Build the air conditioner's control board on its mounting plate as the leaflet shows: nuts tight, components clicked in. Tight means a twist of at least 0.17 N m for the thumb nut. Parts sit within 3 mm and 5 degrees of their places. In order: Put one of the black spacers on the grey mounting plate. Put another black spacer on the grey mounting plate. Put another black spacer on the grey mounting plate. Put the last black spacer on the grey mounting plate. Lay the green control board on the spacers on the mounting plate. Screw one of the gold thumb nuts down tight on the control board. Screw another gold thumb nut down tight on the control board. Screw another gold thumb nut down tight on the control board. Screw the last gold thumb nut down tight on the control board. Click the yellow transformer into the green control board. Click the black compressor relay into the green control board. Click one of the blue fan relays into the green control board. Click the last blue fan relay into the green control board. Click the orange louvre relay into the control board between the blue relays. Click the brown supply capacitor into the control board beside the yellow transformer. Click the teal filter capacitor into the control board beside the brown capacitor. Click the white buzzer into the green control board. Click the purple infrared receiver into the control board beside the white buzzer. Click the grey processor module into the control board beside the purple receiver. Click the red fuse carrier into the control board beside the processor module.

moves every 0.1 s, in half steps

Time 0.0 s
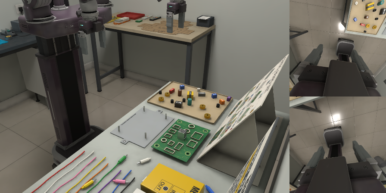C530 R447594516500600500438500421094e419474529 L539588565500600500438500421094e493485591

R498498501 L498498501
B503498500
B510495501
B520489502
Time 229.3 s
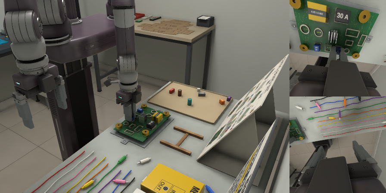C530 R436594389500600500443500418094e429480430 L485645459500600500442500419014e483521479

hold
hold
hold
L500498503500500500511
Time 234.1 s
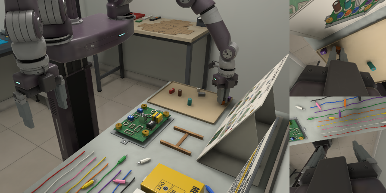C530 R436594389500600500443500418094e429480430 L584649492500600500405500469014e544539514

L500474503
L494450499
L470434492500496500500
L438434485501490502500
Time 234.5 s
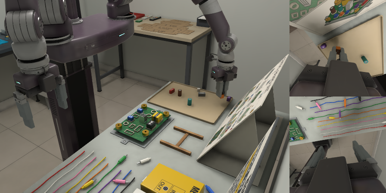C530 R436594390500600500443500418094e428480430 L582641492501600500405500468014e543529514

L411454478501484502500
L393480470500480503500
L385494469498478501500
L385494469498476501500
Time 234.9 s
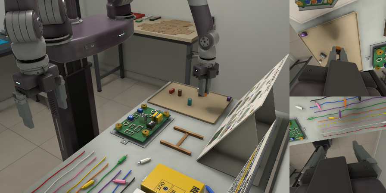C530 R436594389500600500443500418094e429480430 L561634486501600500410501456014e533517507

L383494470500476503500
L383496470500476503500
L383496470500476503500
L385494469500478503500
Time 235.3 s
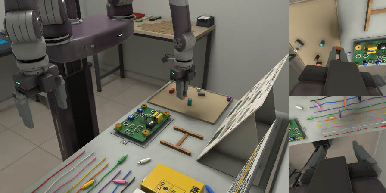C530 R436594389500600500443500418094e429480430 L534633478500600500421500439014e520511499

L385494469500478503500
L383496470498476501500
L382496468498476501500
L383496470500476503500
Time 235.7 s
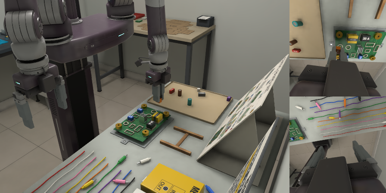C530 R436594389500600500443500418094e429480430 L510632471501600500432500427014e504508491

L385498469500478503500
L390506473500480503500
L420530481500486503500
L456548490
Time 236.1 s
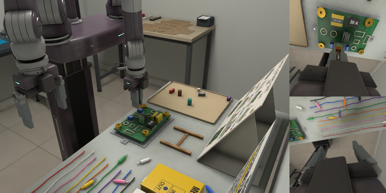C530 R435594389500600500443500418094e429480430 L491636466500600500442500419014e489510485

L483546497
L496530501
L498514504
L498504501499500498500
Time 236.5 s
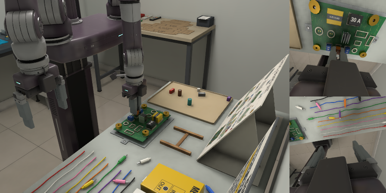C530 R436594389500600500443500418094e429480430 L490642466499600500442500419014e488516482

hold
hold
L500498503
hold
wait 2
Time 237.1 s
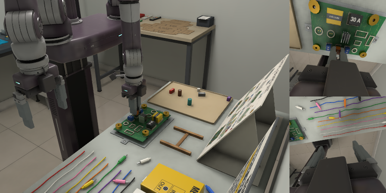C530 R436594389500600500443500418094e429480430 L490642466500600500442500419014e487516482

L500502503
L500508503
L500512503
L500512503
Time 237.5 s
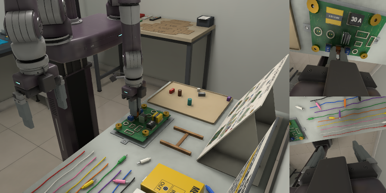C530 R436594389500600500443500418094e429480430 L490644466500600500442500419014e487518481

L500508503
hold
hold
hold
L500508503
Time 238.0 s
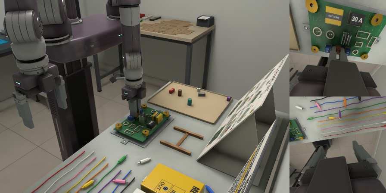C530 R436594389500600500443500418094e429480430 L490645466500600500442500419014e487519481

L500516503
L500518503
hold
hold
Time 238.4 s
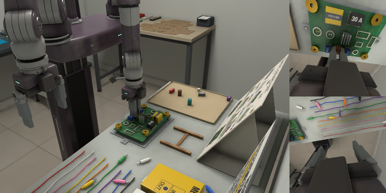C530 R435594390500600500443500418094e429480429 L489645466500600499442500419014e487519481

L501520504
L501524504
hold
hold
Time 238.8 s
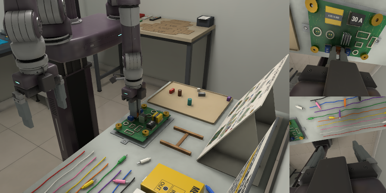C530 R435594390500600500443500418094e429480429 L490645465500600500442500419014e487520481

hold
L501510504
L501498504
L501496504
hold
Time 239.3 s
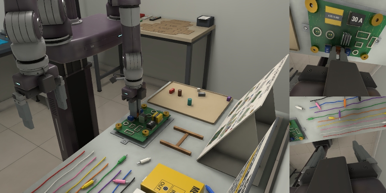C530 R436594389500600500443500418094e429480430 L490645465500600500442500419014e487519481

hold
hold
L500498503
hold
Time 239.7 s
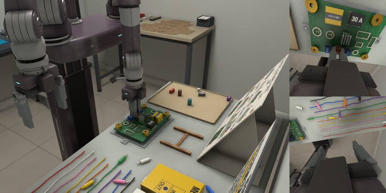C530 R436594389500600500443500418094e429480430 L490645465500600500442500419014e487519481

hold
hold
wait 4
L500498503500500500510
hold
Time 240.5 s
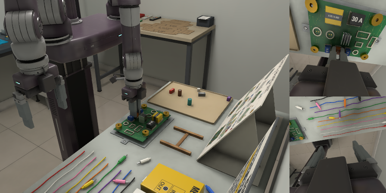C530 R436594389500600500443500418094e429480430 L490645466500600500442500419016e487519481

hold
hold
hold
L500482503
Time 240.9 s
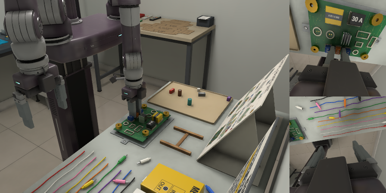C530 R436594389500600500443500418094e429480430 L489645466500600500442500419024e487519481

L501458504
L519444521
L546444544
L568460565
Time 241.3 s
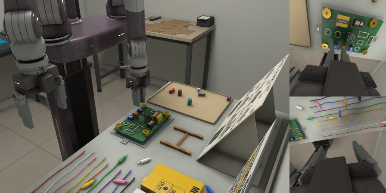C530 R436594389500600500443500418094e429480430 L494635470500600499442500419024e491509486

L580486578
L586504584
Re500502500 L589508584e590504537
L588508582e588506548
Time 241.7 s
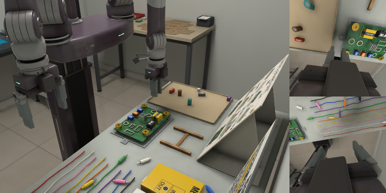C530 R436594389500600500443500418094e429480430 L512634486500600499442500419024e508507494

Re500502503 L588506582e579508569
L588506582
L589508581
L581516570
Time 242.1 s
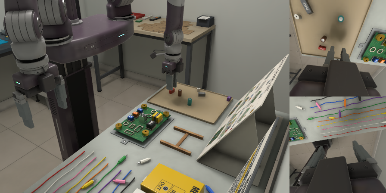C530 R436594389500600500443500418094e428480430 L532636505499600499442499419024e526509508

L567524556
L548522537
L530516525
L516510513
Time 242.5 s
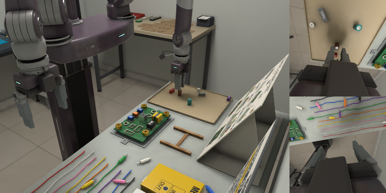C530 R436594389500600500443500418094e428480430 L540641512499600499442499419024e534514516

hold
L501500502
hold
hold
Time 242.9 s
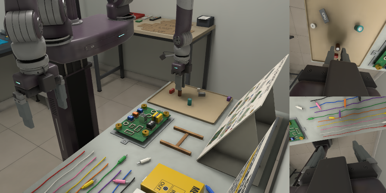C530 R436594389500600500443500418094e428480430 L540641513500600499442499419024e534514517

Re503492490 L500502503500500500504
L500514503
L500526500
L498530501
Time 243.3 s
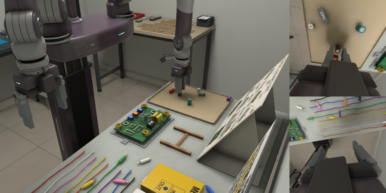C530 R436594389500600500443500418094e429479429 L540645513499600500442499419028e534518517

L498522501
L500512503
hold
hold
hold
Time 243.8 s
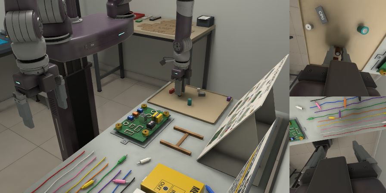C530 R436594389500600500443500418094e429479429 L541648513500600500442499419028e534521517

L498498501500500500472
hold
hold
hold
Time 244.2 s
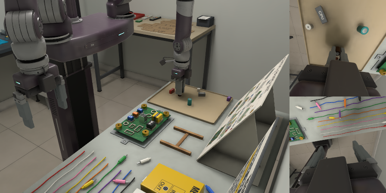C530 R436594389500600500443500418094e429479429 L540648513500600500442500419016e534521517

L500486503
L498460501
L488440486
L468430462
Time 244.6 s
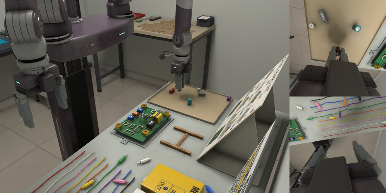C530 R436594390500600500443500418094e429479429 L540640511500600500442500419016e533513516

L446442438
L429466418
L421486409500500500500
L417494407
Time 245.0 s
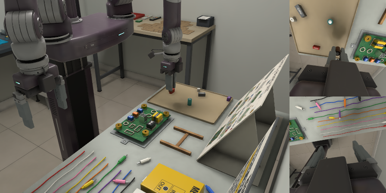C530 R436594389500600500443500418094e429479429 L525631492500600501442501419016e520505503

L416496410
L416498410
L430514425
L454538449
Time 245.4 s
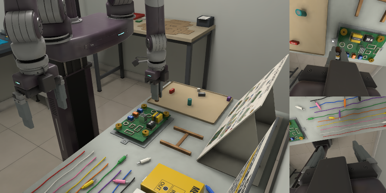C530 R436594389500600500443500418094e429479429 L510633474501600501442501419016e505506489

L475548476
L490540493
L498524501
hold
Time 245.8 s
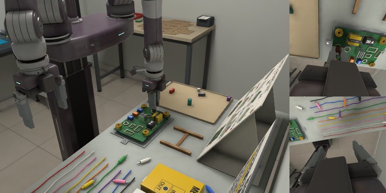C530 R436594389500600500443500418094e429479429 L509641472500600500442500419016e503514485

hold
hold
hold
hold
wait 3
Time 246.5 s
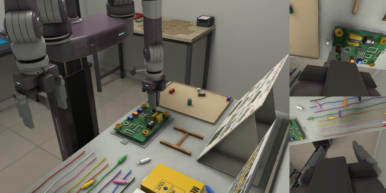C530 R436594389500600500443500418094e429479429 L509641472500600500442500419016e503514485

L498504501
L499512498
L500514500
L501510502
